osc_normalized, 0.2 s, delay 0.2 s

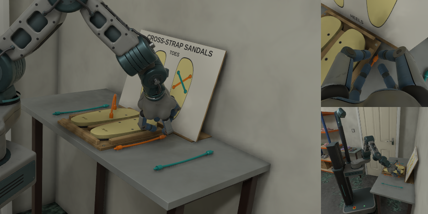R 540 -284 58, 64 2 -77, -52 -72 -45, 32, tips 0 -25 158, 25 0 157, 0 26 158, -25 0 157. Base. Camera -614 -606 490, 92 26 -30, 30 -95 10

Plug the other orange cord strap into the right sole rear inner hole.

[-0.006, -0.016, -0.038, 0.000, 0.000, 0.000, 0.60, 0.000, 0.000, 0.000, 0.000, 0.000, 0.000, 0.000, 0.000, 0.000, 0.000, 0.000, 0.000, 0.000, 0.000, 0.000]
